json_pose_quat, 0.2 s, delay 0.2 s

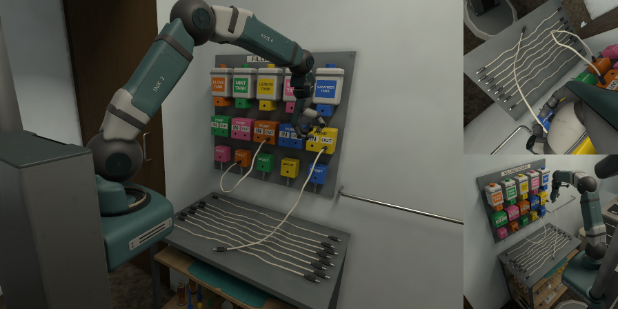R 593 -295 425, 25 -69 -68, 10 71 -69, 6, tips 18 32 106, 18 62 107, 7 44 74. Base. Camera -251 -489 591, 82 50 -28, 53 -85 3
{"arm": {"position": [0.593, -0.295, 0.425], "rotation": [0.136, 0.001, 0.915, -0.379], "gripper": 0.006, "thumb": [0.018, 0.032, 0.106], "index": [0.018, 0.062, 0.107], "middle": [0.007, 0.044, 0.074]}, "base": [0.000, 0.000, 0.000]}

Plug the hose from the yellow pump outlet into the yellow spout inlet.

{"arm": {"position": [0.502, -0.269, 0.455], "rotation": [0.110, 0.128, 0.914, -0.369], "thumb": [0.017, 0.031, 0.107], "index": [0.018, 0.062, 0.108]}}
